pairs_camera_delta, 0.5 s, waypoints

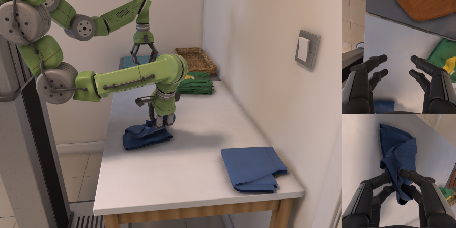R -43 24 992, -17 59 79, -34 -79 51, 2, tips 18 -11 143, 18 7 143, -18 11 144, -18 -8 143. L -126 -249 1382, 1 89 45, 94 -16 30, 50, tips 19 33 147, 18 -33 147, -18 -33 147, -18 33 147. Base. Camera 1336, -1 -89 -45

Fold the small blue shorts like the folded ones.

R: position x=+7 y=+29 z=-3 rotation rx=+4.3 ry=-0.8 rz=+1.4 grip=-2 thumb thumb_x=+0 thumb_y=+22 thumb_z=-13 index index_x=+0 index_y=-30 index_z=-20 middle middle_x=+0 middle_y=-35 middle_z=-23 ring ring_x=+0 ring_y=+32 ring_z=-20 | L: rotation rx=+0.1 ry=+0.0 rz=+0.0 thumb thumb_x=+0 thumb_y=+0 thumb_z=+0 index index_x=+0 index_y=+0 index_z=+0 middle middle_x=+0 middle_y=+0 middle_z=+0 ring ring_x=+0 ring_y=+0 ring_z=+0 | base forward=+0 left=+0 turn_left=+0.0
